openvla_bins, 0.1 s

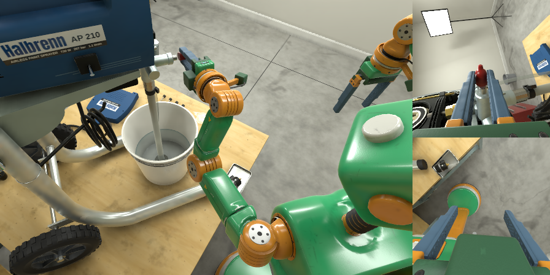R 396 -87 695, -6 57 82, 97 -17 19, 80. L -57 -208 659, -42 -62 66, 1 73 69, 18. Camera 1023, 6 -57 -82

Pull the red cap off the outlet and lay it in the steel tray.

128 128 128 128 128 128 255 135 129 133 127 130 126 0
